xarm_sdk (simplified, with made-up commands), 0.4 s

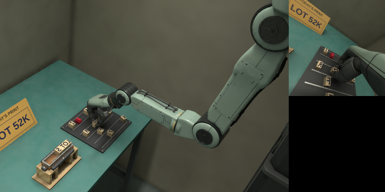R 587 10 42, 0 -1 -100, 100 -8 0, 2, tips 19 41 148, 21 72 150, 8 54 76, -13 51 67. Camera -24 809 1038, 36 -69 -63, -80 -58 18
arm.set_servo_cartesian([586.6, 9.6, 42.3, -179.9, 0.3, 85.3])
arm.set_gripper_position(16)
arm.move_thumb(19.5, 41.4, 148.4)
arm.move_index(21.2, 71.8, 150.1)
arm.move_middle(8.2, 53.5, 75.8)
arm.move_ring(-13.5, 51.0, 67.3)

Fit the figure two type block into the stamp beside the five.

arm.set_servo_cartesian([587.8, 9.7, 42.8, -180.1, 0.0, 106.9])
arm.set_gripper_position(0)
arm.move_thumb(21.5, 56.9, 143.3)
arm.move_index(23.6, 56.1, 144.9)
arm.move_middle(8.2, 53.0, 76.5)
arm.move_ring(-13.4, 51.0, 67.2)
